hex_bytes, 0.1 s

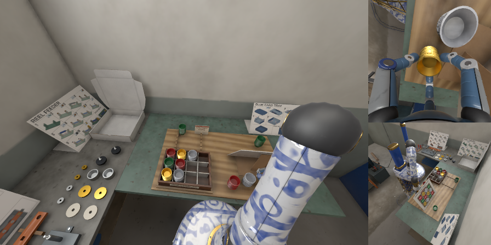R 410 666 270, 0 100 0, 32 0 95, 50, tips 0 -34 146, 28 16 147, -28 16 146. Base. Camera 1567, 0 68 73, 100 0 0

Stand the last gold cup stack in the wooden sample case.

800800800800800800C8A8008437E57AB7D37D28507D27D8800800800
